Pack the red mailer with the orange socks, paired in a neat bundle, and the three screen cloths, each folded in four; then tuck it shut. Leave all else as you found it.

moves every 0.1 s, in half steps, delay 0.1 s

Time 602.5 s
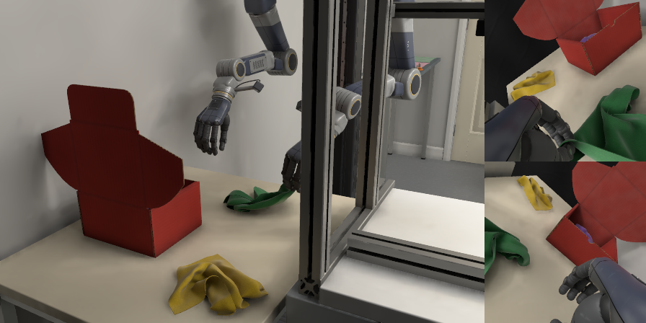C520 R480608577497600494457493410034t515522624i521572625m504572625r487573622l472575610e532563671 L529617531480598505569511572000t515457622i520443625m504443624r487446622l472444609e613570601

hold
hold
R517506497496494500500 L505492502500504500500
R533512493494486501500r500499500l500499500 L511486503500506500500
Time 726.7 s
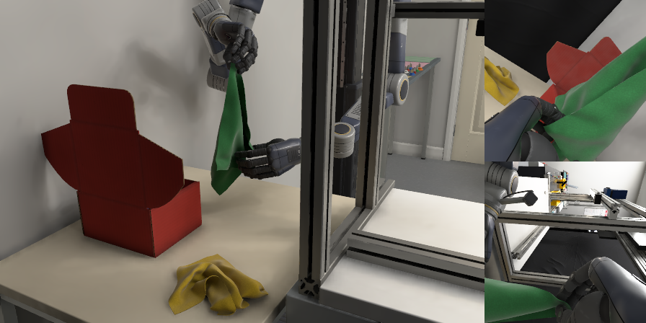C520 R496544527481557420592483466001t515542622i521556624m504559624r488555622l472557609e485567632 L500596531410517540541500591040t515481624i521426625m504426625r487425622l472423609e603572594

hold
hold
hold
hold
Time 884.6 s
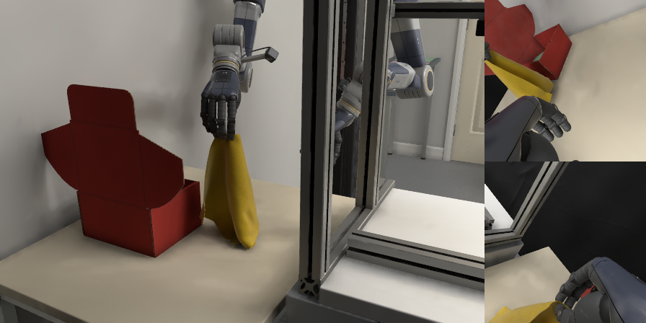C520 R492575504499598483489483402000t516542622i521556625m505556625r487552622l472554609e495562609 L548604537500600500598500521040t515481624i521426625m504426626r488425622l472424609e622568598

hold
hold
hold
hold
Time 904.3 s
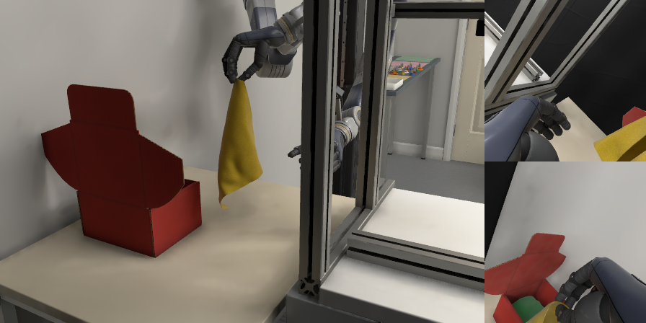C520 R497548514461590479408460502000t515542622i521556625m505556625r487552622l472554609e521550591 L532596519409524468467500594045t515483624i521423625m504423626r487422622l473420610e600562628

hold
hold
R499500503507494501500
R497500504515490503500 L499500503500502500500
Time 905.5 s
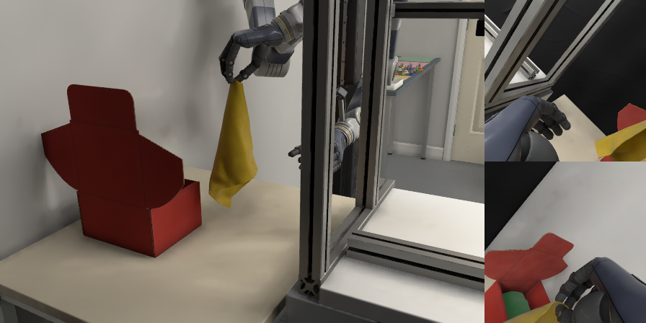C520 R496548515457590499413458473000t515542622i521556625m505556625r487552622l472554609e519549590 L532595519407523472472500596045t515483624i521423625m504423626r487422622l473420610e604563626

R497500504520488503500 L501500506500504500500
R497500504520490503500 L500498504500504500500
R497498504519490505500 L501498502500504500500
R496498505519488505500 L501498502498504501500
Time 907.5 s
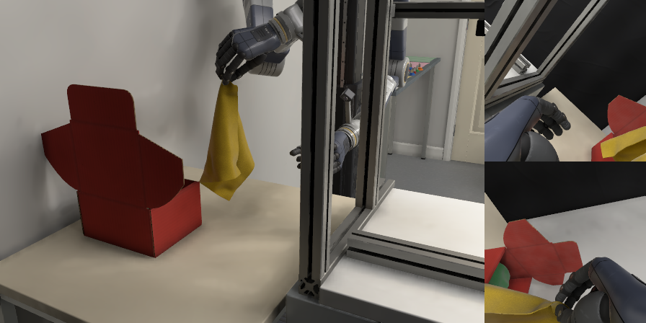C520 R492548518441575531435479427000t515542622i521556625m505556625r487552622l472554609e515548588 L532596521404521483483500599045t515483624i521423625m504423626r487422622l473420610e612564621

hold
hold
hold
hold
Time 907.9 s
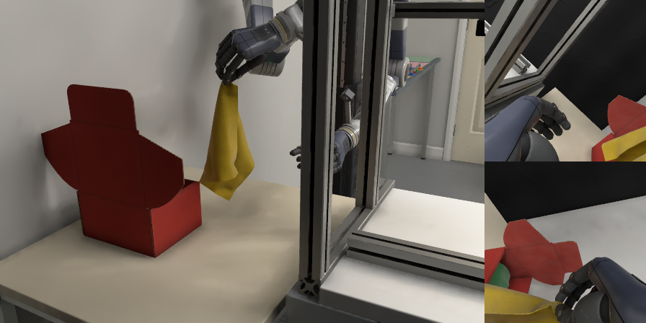C520 R492548518441575531435479427000t515542622i521556625m505556625r487552622l472554609e515548588 L532596521404521483483500599045t515483624i521423625m504423626r487422622l473420610e612564621

hold
hold
hold
hold
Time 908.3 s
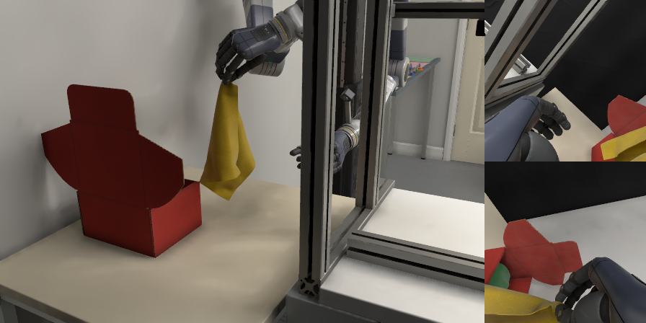C520 R492548518441575531435479427000t515542622i521556625m505556625r487552622l472554609e515548588 L532596521404521483483500599045t515483624i521423625m504423626r487422622l473420610e612564621

hold
hold
hold
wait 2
L485500497500496500500
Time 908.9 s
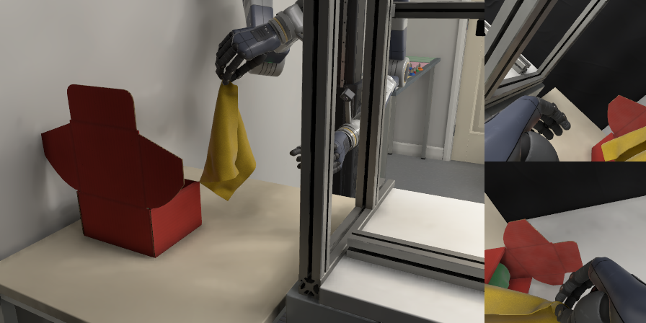C520 R492548518441575531435479427000t515542622i521556625m505556625r487552622l472554609e515548588 L532596521404521483483500599045t515483624i521423625m504423626r487422622l473420610e612564621

L469502490499494498500t500501500i500499500m500499500l500499500
L463502487501494497500
L464502488501492497500r500499500
L465502490499492498500i500499500
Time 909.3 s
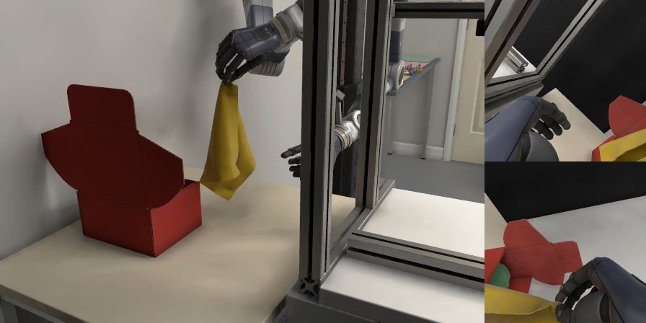C520 R492548518441575531435479427000t515542622i521556625m505556625r487552622l472554609e515548588 L526596519405522480479500598047t515484624i521422625m504422626r487422622l473420610e608565620

L466502489499492498500t500501500m500499500l500499500
L466502489501492497500
L465500490502494499500t500501500i500499500r500499500
L465502490502494499500e442496498
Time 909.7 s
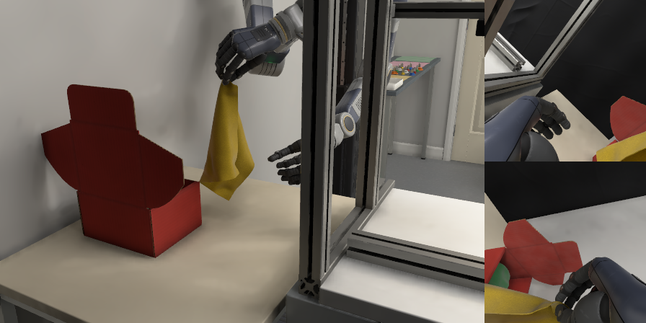C520 R492548518441575531435479427000t515542622i521556625m505556625r487552622l472554609e515548588 L518597515406524474473500596048t515485624i521422625m504421626r487421622l473419610e598566619

L466502489499492498500
L471498493
L477496499
L480498502
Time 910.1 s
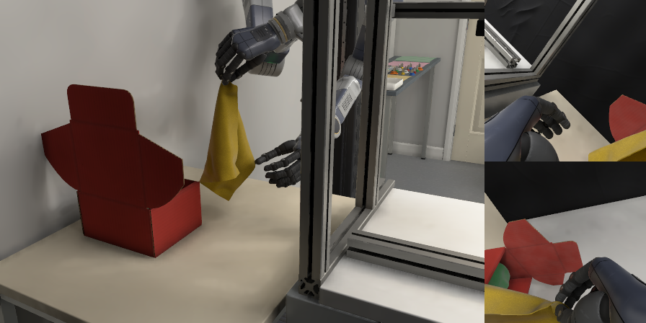C520 R492548518441575531435479427000t515542622i521556625m505556625r487552622l472554609e515548588 L511597513408524470469500595049t515485624i521421625m504421626r487420622l473419610e586565619

L480500502
L480498502
L479498500
L479498503
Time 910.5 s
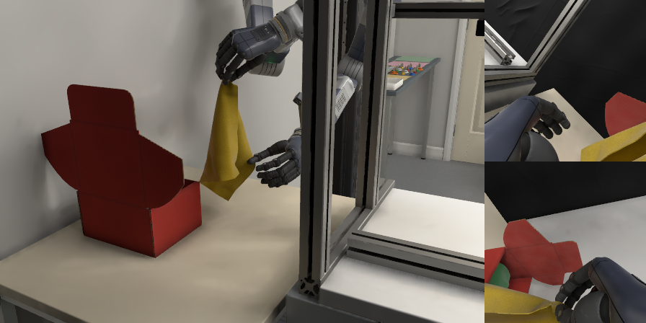C520 R492548518441575531435479427000t515542622i521556625m505556625r487552622l472554609e515548588 L507597513408524470469500595049t515485624i521421625m504421626r487420622l473419610e581564618

L480498502
L489498501
hold
hold
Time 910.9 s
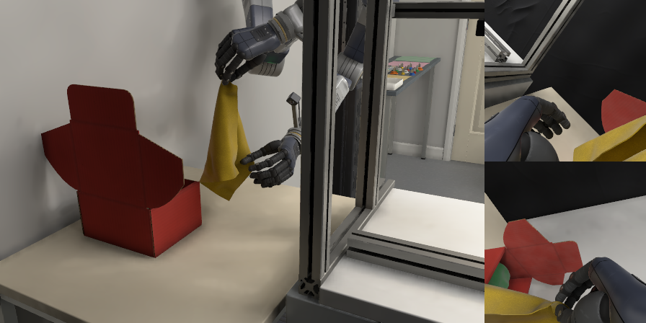C520 R492548518441575531435479427000t515542622i521556625m505556625r487552622l472554609e515548588 L503597513408524470469500595049t515485624i521421625m504421626r487420622l473419610e577563618

hold
hold
hold
hold
hold
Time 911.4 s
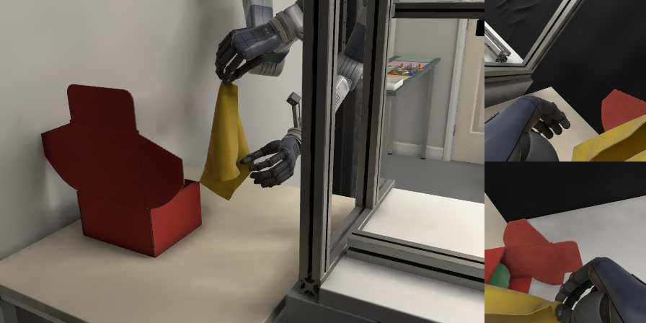C520 R492548518441575531435479427000t515542622i521556625m505556625r487552622l472554609e515548588 L503597513408524470469500595049t515485624i521421625m504421626r487420622l473419610e577563618

L495498503
L489498501
L488498502
L488498502
L486500499
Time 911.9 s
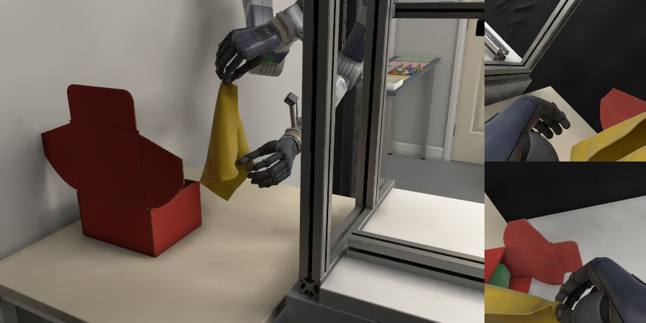C520 R492548518441575531435479427000t515542622i521556625m505556625r487552622l472554609e515548588 L501597513408524470469500595049t515485624i521421625m504421626r487420622l473419610e575562618

L485500497
L485498497
L485498497
L485498497
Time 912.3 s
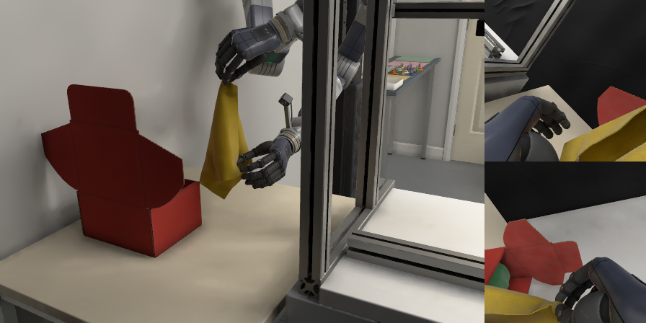C520 R492548518441575531435479427000t515542622i521556625m505556625r487552622l472554609e515548588 L498597512408524470469500595049t515485624i521421625m504421626r487420622l473419610e572561617

L486498496
L490498499
hold
hold
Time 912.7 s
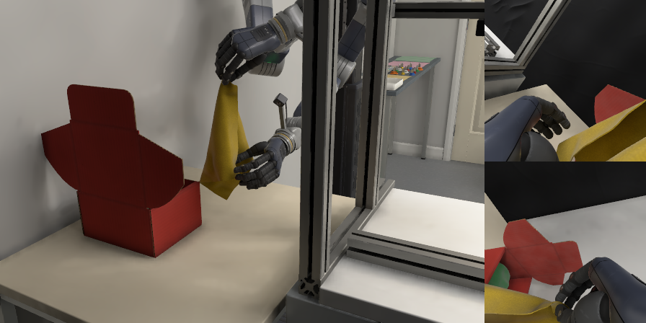C520 R492548518441575531435479427000t515542622i521556625m505556625r487552622l472554609e515548588 L495597511408524470469500595049t515485624i521421625m504421626r487420622l473419610e569560615

hold
hold
hold
hold
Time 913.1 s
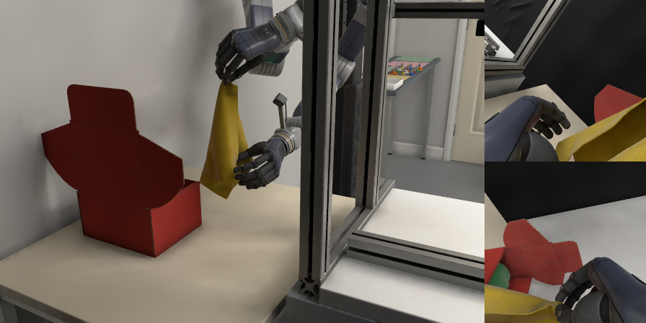C520 R492548518441575531435479427000t515542622i521556625m505556625r487552622l472554609e515548588 L495597511408524470469500595049t515485624i521421625m504421626r487420622l473419610e569560615

hold
hold
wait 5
L503498501499494503500t500499500i500501500m500501499r500501500l500501500
L504498503497488504500i499500500r500503500l500502500
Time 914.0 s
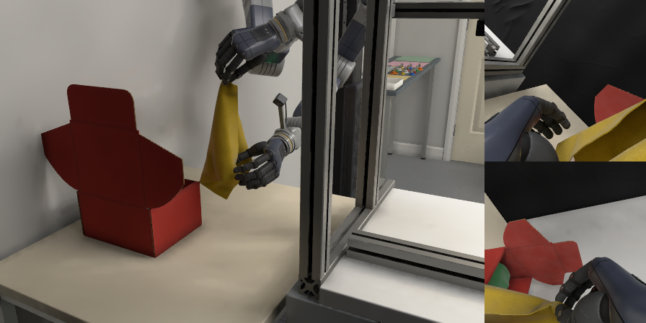C520 R492548518441575531435479427000t515542622i521556625m505556625r487552622l472554609e515548588 L495597511408524470469500595049t515485624i521421625m504421626r487420622l473419610e569560615

L502500503497484504500t501495500i500502500m500502500r500506500l500506500
L502500503497484504500t500497500i500503500m500502500r500503500l500501500
L502498503497484504500t500497500i500502500m500501500r500504500l500504500
L504498503498484505500i500503500m500503500r500501500l500501500
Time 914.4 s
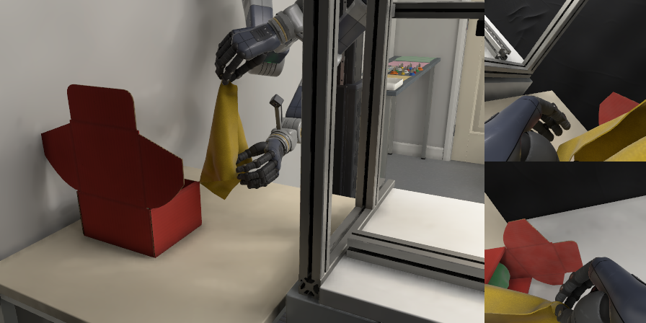C520 R492548518441575531435479427000t515542622i521556625m505556625r487552622l472554609e515548588 L496597510411521459458501591043t515482624i521423625m504424625r487425622l473422610e559553617

L504500503498486505500t500497500i500501500m500501500r500503500l500504500
L504500503497486504500t500494500i500503500m500501500r500503500l500503500
L502498503497484504500t500499500i500501500r500504500l500504500
L502500503497484504500t500496500i500504500m500502500r500503500
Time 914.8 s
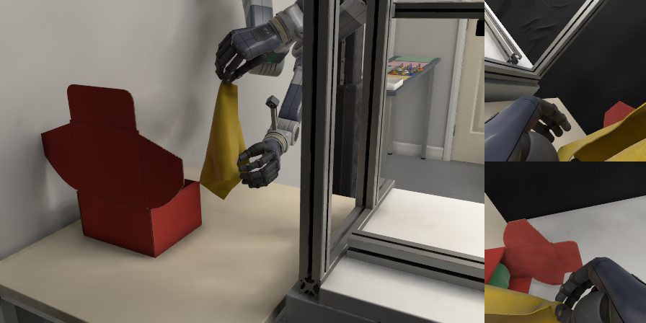C520 R492548518441575531435479427000t515542622i521556625m505556625r487552622l472554609e515548588 L497597510416518449448501585037t515478624i521426625m504425625r487429622l472426610e551547617

L503500501497484504500t500501500i500501500m501500500
L503498501497486504500t500495499i500502500m500501500
L501498502499492503500t500501500m500503500r500497500l500498500
Lt500498500i500502500m500501500r500501500l500502500
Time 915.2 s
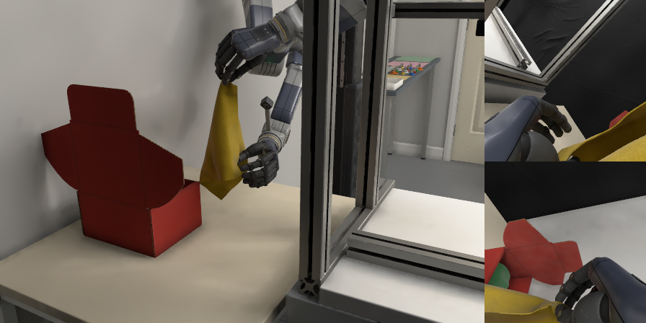C520 R492548518441575531435479427000t515542622i521556625m505556625r487552622l472554609e515548588 L497597510422515440439500579033t515475624i521428625m504426625r488431622l472428610e545542614

Lt500502500i500501500m500502500r500498500l500498500
Lt500502500
Li500499500
hold
hold
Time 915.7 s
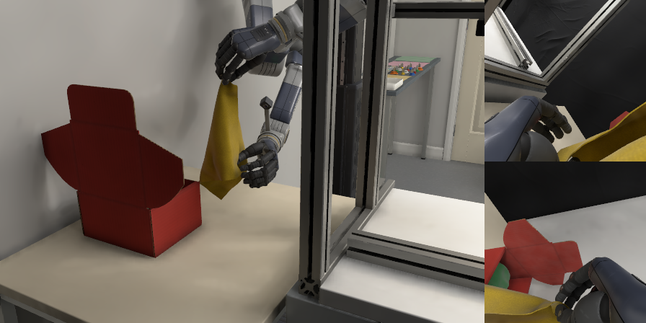C520 R492548518441575531435479427000t515542622i521556625m505556625r487552622l472554609e515548588 L497597510422514439439500579034t515478624i521429625m504429625r487428622l472426610e545542614

hold
hold
hold
hold
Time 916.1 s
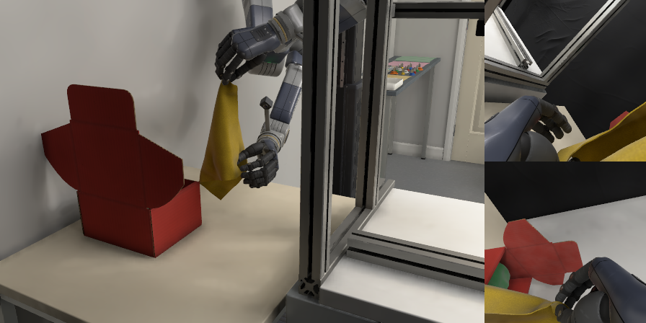C520 R492548518441575531435479427000t515542622i521556625m505556625r487552622l472554609e515548588 L497597510422514439439500579034t515478624i521429625m504429625r487428622l472426610e545542614

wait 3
Lr500503500l500503500
Lt500496500i500502500r500505500l500505500
L502498503t500498500i500503500m500502500r500502500l500502500
Lt500497500i500502500m500501500r500503500l500503500
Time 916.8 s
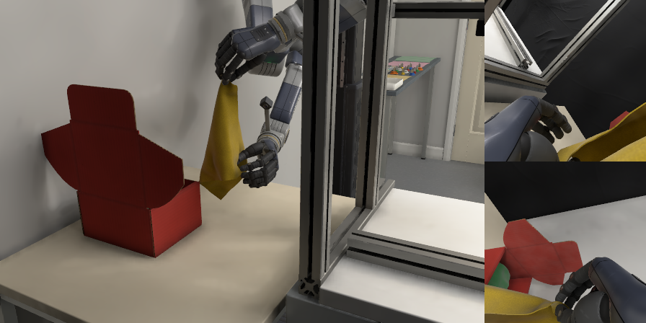C520 R492548518441575531435479427000t515542622i521556625m505556625r487552622l472554609e515548588 L497597510422514439439500579033t515477624i521429625m504429625r487431622l472429610e545542614

Lt500500501i500501500m500502500r500499500l500499500
Lt500497500i500502500m500501500r500503500l500503500
Lt500498500i500503500m500503500r500501500l500501500
L499500503t500496499m500501500r500504500l500504500
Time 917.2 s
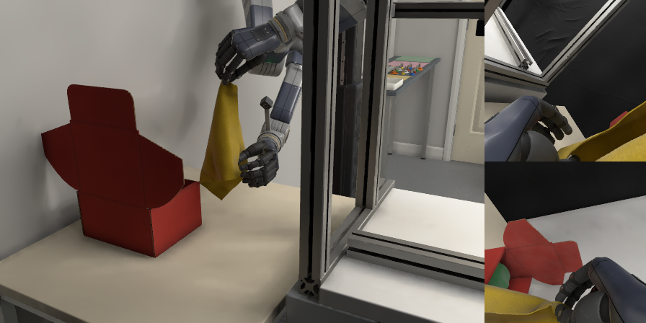C520 R492548518441575531435479427000t515542622i521556625m505556625r487552622l472554609e515548588 L497597510422514439439500579028t515474624i521432625m504431625r487433622l472431610e545542614

Lt500492498i500504499m500502500r500503500
Lt500499500i500501500m500499500r500503500l500503499
L501498502t500497500i500502500m500501500r500502500
Lt500503501i500499500m500500501l500502500
L499498503t500498500i500502500m500502500r500501500
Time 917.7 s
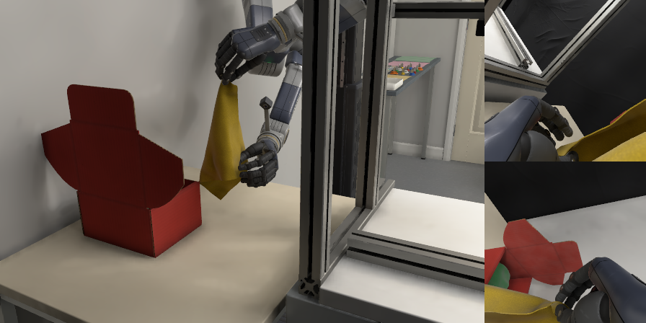C520 R492548518441575531435479427000t515542622i521556625m505556625r487552622l472554609e515548588 L497597510422514439439500579021t515470624i521435625m504432625r487437622l472435609e545542614

Lt500501501i500501500m500504500r500498500l500498500
Lt500498500m500501500r500501500l500501500
Lt500495499i500503500m500501500r500502500l500502500
L502498503t500499500i500500501r500504500l500504500
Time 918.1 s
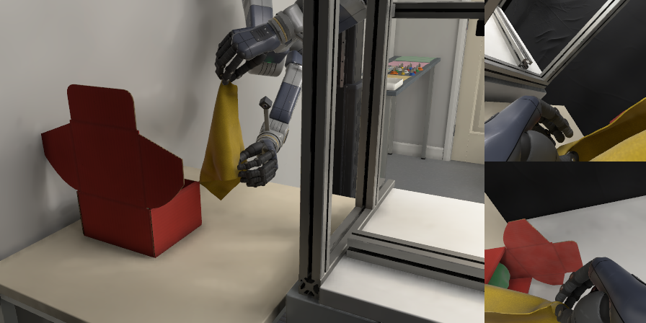C520 R492548518441575531435479427000t515542622i521556625m505556625r487552622l472554609e515548588 L496597511422514439439500579019t515469624i521436625m504435625r487437622l472435609e544542614

L500498504t500496499i500502499m500502499
Lt500502501i500501500m500504500r500499500l501498500
Lt500499500i500503500m500501500r500502500l501501500
Lt500495499i500504500m500501500
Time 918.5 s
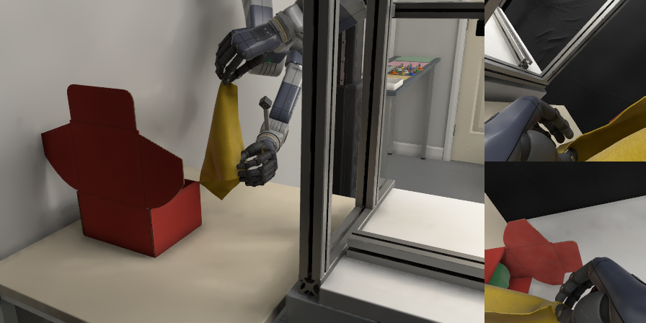C520 R492548518441575531435479427000t515542622i521556625m505556625r487552622l472554609e515548588 L496597511422514439439500579013t515466624i521439625m504436625r487440622l472438609e544541614

Lt501492498i500505499m500501499r500503500l500504500
Lr500502500
Lt500496499i500503499m500502500r500502500l500502500
L500498504
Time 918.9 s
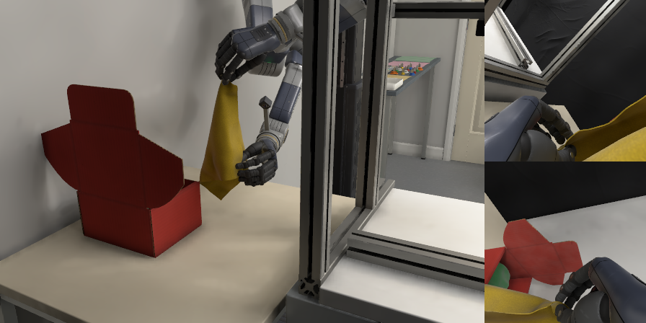C520 R492548518441575531435479427000t515542622i521556625m505556625r487552622l472554609e515548588 L496597511422514439439500579005t516460622i521443625m504438624r487443622l473441609e544541614

Ll500501500
Lt500499500m500501500r500501500l500501500
L501500502t500498500i500501500l500501500
L499500503m500501500l500501500
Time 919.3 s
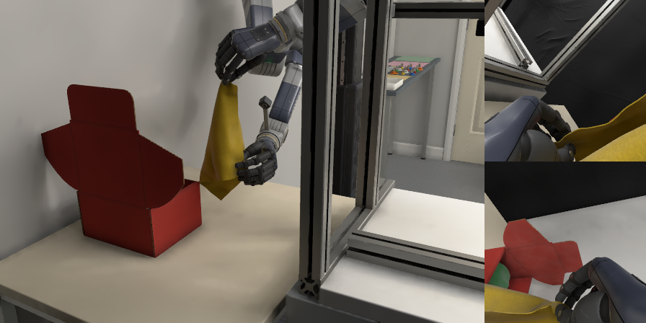C520 R492548518441575531435479427000t515542622i521556625m505556625r487552622l472554609e515548588 L496597511422514439439500579002t516459622i521444624m504439625r487444622l473442609e544541614

Li500502500m500501500r500501500l500501500
Lt500498499l500502500
Li500503499m500502499r500502500
Lt500497499
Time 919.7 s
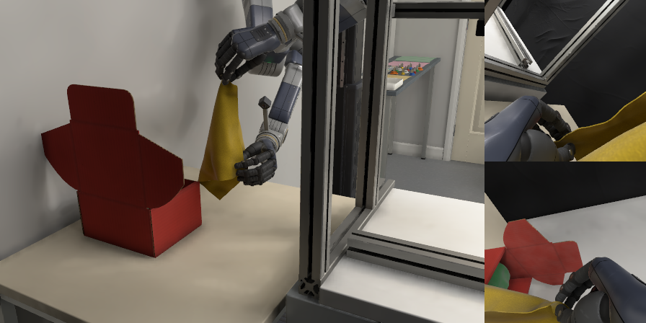C520 R492548518441575531435479427000t515542622i521556625m505556625r487552622l472554609e515548588 L496597511422514439439500579001t515458623i521445625m504441625r487445622l472443609e544541614

Lm500501500
hold
hold
hold
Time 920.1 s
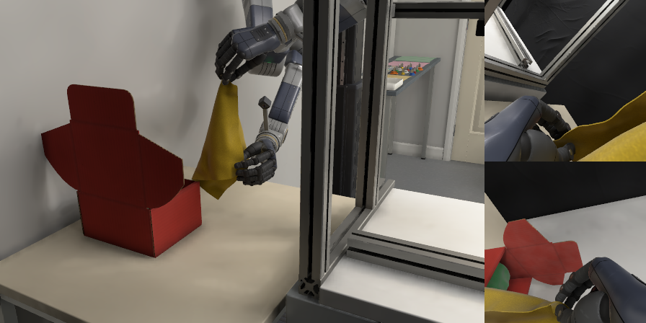C520 R492548518441575531435479427000t515542622i521556625m505556625r487552622l472554609e515548588 L496597511422514439439500579000t515458622i521445625m504442624r487447622l472445609e544541614

hold
hold
hold
hold
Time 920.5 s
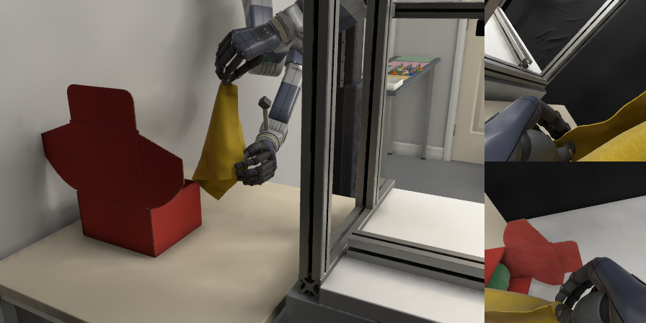C520 R492548518441575531435479427000t515542622i521556625m505556625r487552622l472554609e515548588 L496597511422514439439500579000t515458622i521445625m504442625r487447622l472445609e544541614

hold
hold
hold
hold
hold
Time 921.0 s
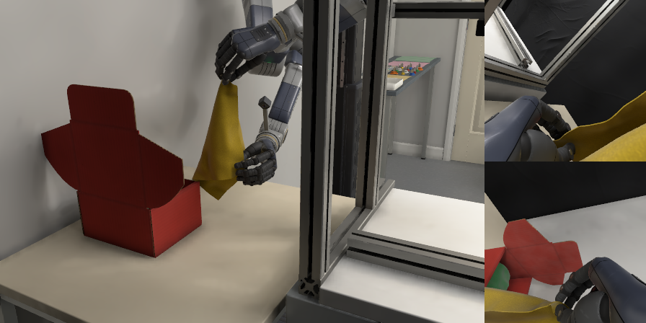C520 R492548518441575531435479427000t515542622i521556625m505556625r487552622l472554609e515548588 L496597511422514439439500579000t515458622i521445625m504442625r487447622l472445609e544541614

hold
hold
hold
hold
